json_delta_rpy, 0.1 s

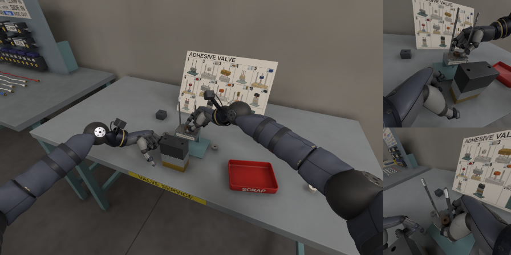R 651 186 101, -22 67 -71, 95 31 0, 17, tips 15 24 124, 15 69 125, 6 43 74, -10 40 66, -22 39 59. L 547 264 38, -9 -70 -70, -99 12 0, 59, tips 15 4 125, 15 -98 126, 6 -43 74, -10 -40 66, -22 -39 60. Base. Head 16 39. Camera 133 24 534, 75 22 -63, 28 -96 0

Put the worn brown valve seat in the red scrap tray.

{"right": {"grip": 0.09}}
